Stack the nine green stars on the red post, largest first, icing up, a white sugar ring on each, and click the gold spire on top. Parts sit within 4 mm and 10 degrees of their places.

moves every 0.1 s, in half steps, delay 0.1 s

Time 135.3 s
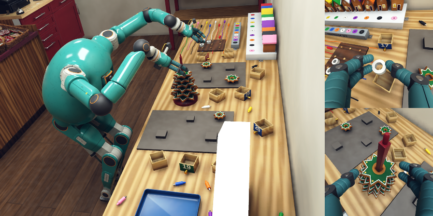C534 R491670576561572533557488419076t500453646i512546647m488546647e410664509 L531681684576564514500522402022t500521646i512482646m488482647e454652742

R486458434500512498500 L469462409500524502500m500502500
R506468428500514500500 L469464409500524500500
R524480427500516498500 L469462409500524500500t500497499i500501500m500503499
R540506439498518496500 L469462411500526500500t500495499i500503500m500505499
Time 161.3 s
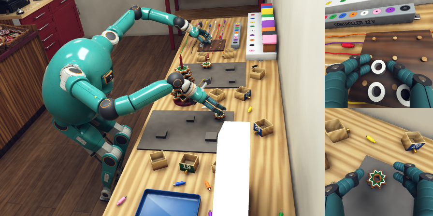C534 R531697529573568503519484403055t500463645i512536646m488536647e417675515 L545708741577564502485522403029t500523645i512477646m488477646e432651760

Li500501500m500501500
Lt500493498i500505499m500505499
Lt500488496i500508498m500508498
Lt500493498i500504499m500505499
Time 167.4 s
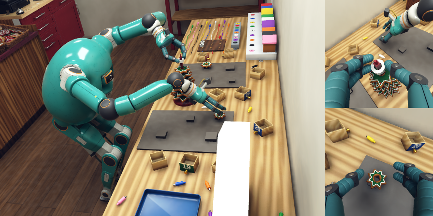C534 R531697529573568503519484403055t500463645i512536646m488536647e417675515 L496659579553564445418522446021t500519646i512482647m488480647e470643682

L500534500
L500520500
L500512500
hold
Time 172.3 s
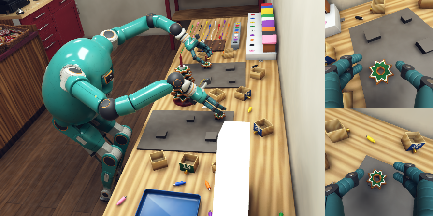C534 R531697529573568503519484403055t500463645i512536646m488536647e417675515 L532697655565568466442515420064t500541645i512460647m488460647e457661739

L498516500
L498522498
L500524500
L500524500498500502500
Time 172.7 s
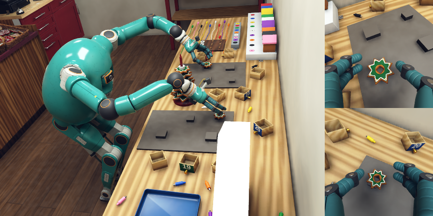C534 R531697529573568503519484403055t500463645i512536646m488536647e417675515 L532701655565568466442515420064t500541645i512460647m488460647e457662740

L498520500
L500518500500500500500
L500514500
L500510500
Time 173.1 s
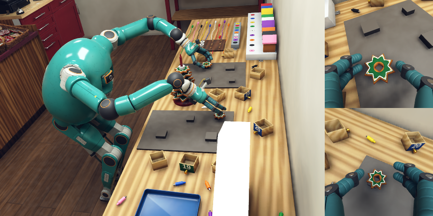C534 R531697529573568503519484403055t500463645i512536646m488536647e417675515 L532706655564568465442514420064t500541645i512460647m488460647e457664740

hold
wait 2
Lt500492501i500508500m500508500
Lt500498500i500502500m500502500
Lt500491499i500507499m500507499
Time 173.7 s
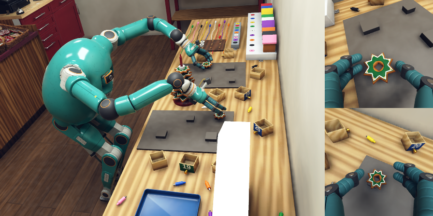C534 R531697529573568503519484403055t500463645i512536646m488536647e417675515 L532706655564568465442514420061t500540645i512461647m488461647e457665740

Lt500495500i500505500m500505500
Lt500495500i500505500m500505500
Lt500496500i500505500m500505500
Lt500494499i500504499m500505499
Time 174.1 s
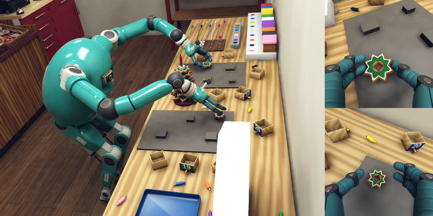C534 R531697529573568503519484403055t500463645i512536646m488536647e417675515 L532706655564568465442514420047t500532645i512468647m488468647e457665740

Lt500487497i500509498m500510498
Lt500481494i500513496m500516496
Lt500484495i500510497
L500498500t500486497i500506499m500516497
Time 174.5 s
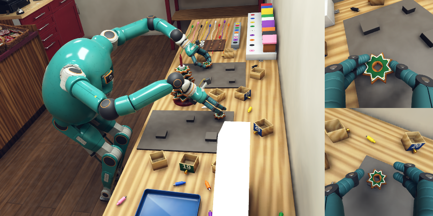C534 R531697529573568503519484403055t500463645i512536646m488536647e417675515 L532706655564568465442514420038t500527644i512477645m488468647e457665740

L500494500t500492499i500500501m500514498
L500488500t500496500i500496502m500512498
L500484500t500498500i500494502m500510498
L500480500t500499500i500494502m500509499
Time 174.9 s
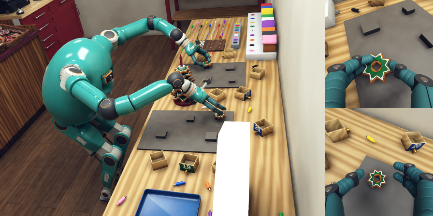C534 R531697529573568503519484403055t500463645i512536646m488536647e417675515 L532705655564568466442514420035t500526645i512481644m488467647e457665740

L500478500t500499500i500495501m500507499
L500482500t500499500m500506499
L500488500i500497500m500505499
L500492500t500499499
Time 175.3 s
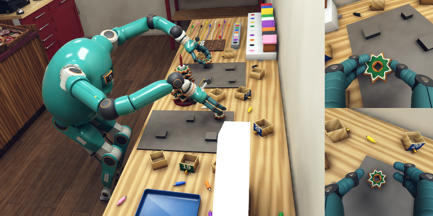C534 R531697529573568503519484403055t500463645i512536646m488536647e417675515 L532701655564568465442514420041t500529646i512475646m488468647e457663740

Lm500504499
hold
Lt500495499i500502500m500507499
Lt500491498i500504499m500509498
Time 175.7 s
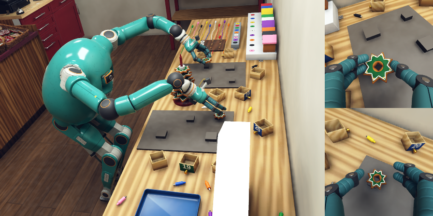C534 R531697529573568503519484403055t500463645i512536646m488536647e417675515 L532700655564568465442514420042t500530645i512473646m488469647e457662740

Lt500488498i500506499m500511498
Lt500490498
L500502500t500494499i500501500m500509498
Lt500497500i500498501m500508499
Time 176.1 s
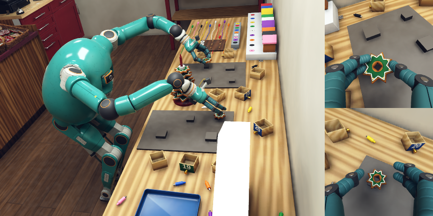C534 R531697529573568503519484403055t500463645i512536646m488536647e417675515 L532700655564568465442514420037t500527645i512478645m488468647e457662740

Lt500499500i500497501m500507499
Li500496501m500506499
Lt500499499m500505499
L500500498i500497500m500504499
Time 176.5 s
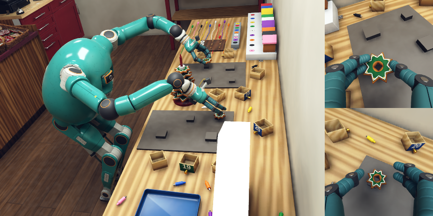C534 R531697529573568503519484403055t500463645i512536646m488536647e417675515 L532700655564568465442514420039t500529646i512475646m488469647e457663740

L496492492500502500500t500499500
L491482482500504500500e504486494
L485470466500508500500t500496499i500501500m500506499
L479456453500512502500t500494499i500503500m500507499
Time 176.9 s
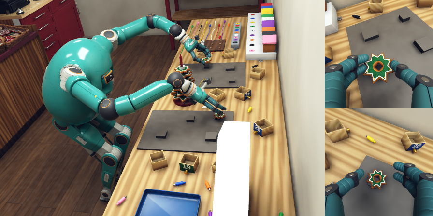C534 R531697529573568503519483403055t500463645i512536646m488536647e417675515 L531698653564568465441514421042t500530646i512473646m488469647e458661739

L472444443500514502500
L468436435500516502500m500506499
L468434431502518502500t500496499i500499500
L468434431502518502500t500497499m500505499
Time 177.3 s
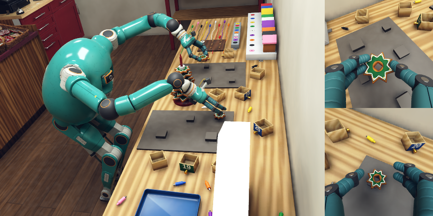C534 R531697529573568503519483403055t500463645i512536646m488536647e417675515 L525687640559569458433513427040t500529646i512475646m488469647e462658733

L468434431500518502500t500498499i500498500
L468434431500518502500t500498500i500498500m500504499
L468434431500518502500t500499500
L468434431500518502500t500498500m500504499
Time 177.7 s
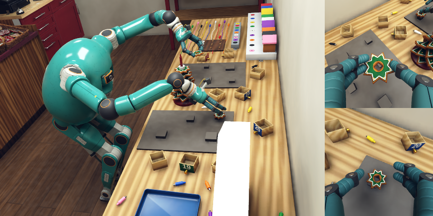C534 R531697529573568503519483403055t500463645i512536646m488536647e417675515 L517672625552570451423513437041t500529645i512474646m488469647e466653722

L468434431500518500500t500496499i500501500m500505499
L468434431500518500500t500495499i500502500m500506499e508462440
L468436431502518502500t500494499m500507499
L468440431502516502500m500506499
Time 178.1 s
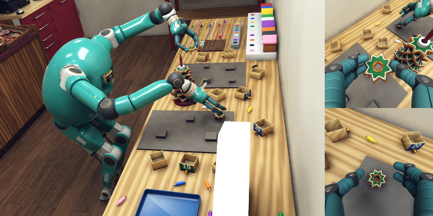C534 R531697529573568503519483403055t500463645i512536646m488536647e417675515 L510657609544571445415512449041t500530646i512474646m488469647e469645708

L468448431500514500500t500496499
L468460433500510500500t500497499i500499500m500505499
L468474435500506500500t500498499
L470486437i500498500m500504499
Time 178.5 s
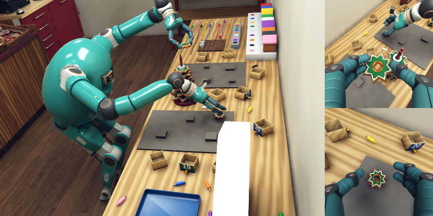C534 R531697529573568503519483403055t500463645i512536646m488536647e417675515 L503646594537572441410512458040t500529645i512475646m488469647e469638693

L474496445t500498500
L479502455t500495500i500501500m500506499
L487510470t500493499i500503500m500508499
L492512484t500492498i500504499
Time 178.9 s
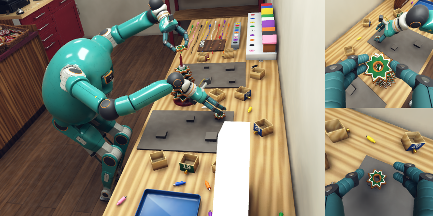C534 R531697529573568503519483403055t500463645i512536646m488536647e417675515 L497644582536572441410512459042t500530646i512473646m488469647e468636682

L496512494t500495499i500501500m500507499
L500510498t500497499i500499500m500506499
Lt500499500m500506499
Li500498500m500505499
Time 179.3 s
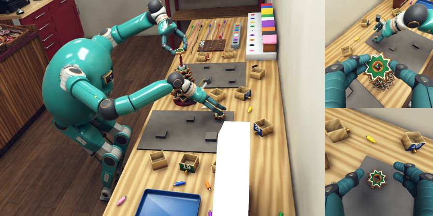C534 R531697529573568503519483403055t500463645i512536646m488536647e417675515 L496647579537572441410512459039t500528645i512476646m488469647e468637681

Lt500499500i500498500m500504499
hold
Lt500499500i500498501
L502502500500500502500
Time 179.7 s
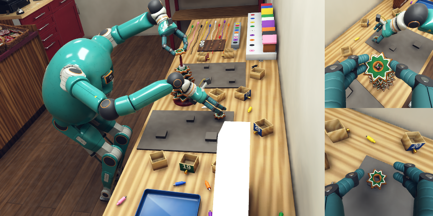C534 R531697529573568503519484403055t500463645i512536646m488536647e417675515 L496647579537572441410512459041t500530646i512474646m488469647e468637681

L502504500502502504500t500497499i500500501
L502506500502502506500i500501499
L502510500i500501499
L502514500500500502500
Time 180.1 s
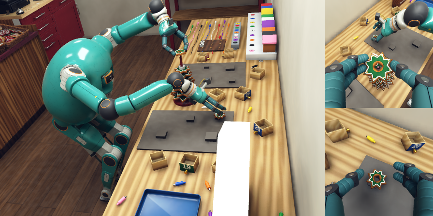C534 R531697529573568503519484403055t500463645i512536646m488536647e417675515 L496648579534573441409510460042t500530646i512473647m488469647e468637681

L502516500t500495499i500501500m500507499
L500514500t500494499i500502500m500508499
L500514500i500503500
L500510500i500502500m500507499
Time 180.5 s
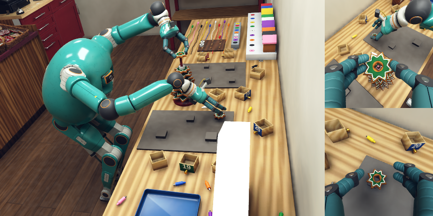C534 R531697529573568503519484403055t500463645i512536646m488536647e417675515 L496651579533574441409509460041t500529645i512474646m488469647e469639681

L500506500t500497499i500499500m500506499
Lt500498499m500505499
L500502500i500498500
Lt500499500i500498500m500504499
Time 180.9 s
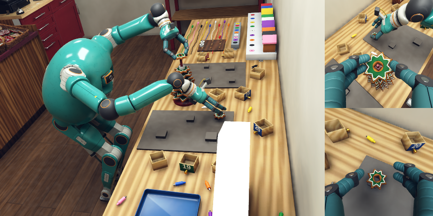C534 R531697529573568503519484403055t500463645i512536646m488536647e417675515 L496652579533574441409509460040t500529645i512474646m488469647e469640681

Lt500498500
Lt500496500i500501500m500506499
L500508500t500495499i500502500
L500518500m500506499
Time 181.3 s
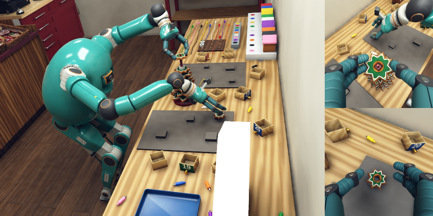C534 R531697529573568503519484403055t500463645i512536646m488536647e417675515 L496653579533574441409509460041t500529646i512474646m488469647e469640681

L500532500t500496499m500505499
L500538500t500497499i500499500
L500536500t500498499i500498500m500504499
L500528500t500499500
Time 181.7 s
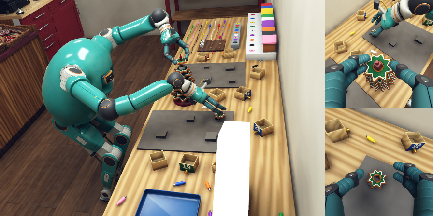C534 R531697529573568503519484403055t500463645i512536646m488536647e417675515 L496660579533574441409509460040t500529645i512475646m488469647e471643683

L500518500
L500508500t500495499i500501500m500506499
L500502500t500494499i500502500
Lm500507499
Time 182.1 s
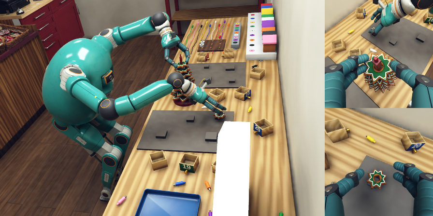C534 R531697529573568503519484403055t500463645i512536646m488536647e417675515 L496663579533574441409509460041t500529645i512474646m488470647e471645684

Lm500506499
L500500500t500497499m500505499
Lt500498499i500499500m500504499
Lt500499500m500501500
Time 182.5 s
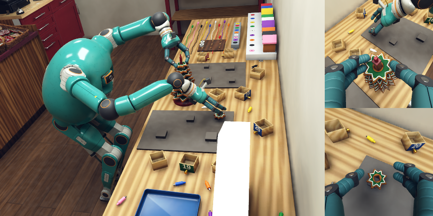C534 R531697529573568503519484403055t500463645i512536646m488536647e417675515 L496663579533574441409509460040t500529645i512475646m488469647e471645684

L500502500t500501500m500499500
Lt500502500i500498500m500498500
Lt500503500i500496500m500497500
Lt500504500i500495500m500496500
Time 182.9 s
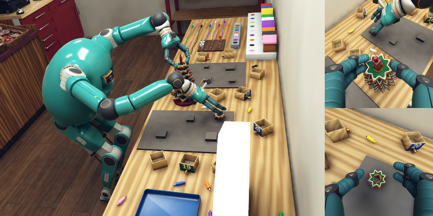C534 R531697529573568503519484403055t500463645i512536646m488536647e417675515 L496664579533574441409509460043t500531645i512473646m488467647e471646684

L500498500t500508500i500490500m500492500
L500494502i500491500m500495500
L498490504m500498500
L492484510
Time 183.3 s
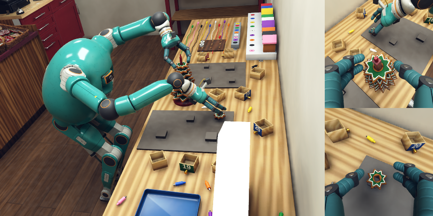C534 R531697529573568503519484403055t500463645i512536646m488536647e417675515 L496663580533574441409509460058t500538645i512464646m488461647e471645684

L487480520
L479478533
L473476543
L473472547
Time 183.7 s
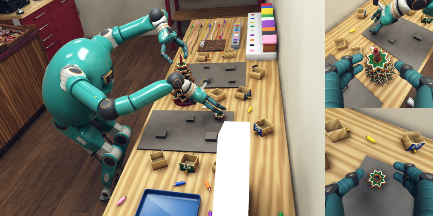C534 R531697529573568503519484403055t500463645i512536646m488536647e417675515 L493658585534574441409509460060t500539645i512463646m488462647e471643688

L473472545
L479476533
L487484520
L494492510
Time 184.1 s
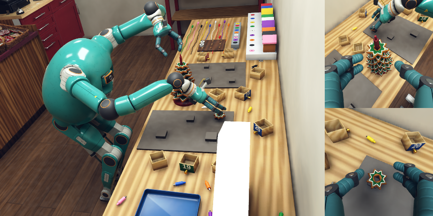C534 R531697529573568503519484403055t500463645i512536646m488536647e417675515 L487653594534574441409509460060t500539645i512462646m488462647e470640696

hold
hold
hold
L504504508500496500500t500495500i500505501m500508500
L507508522500492498500m500510500
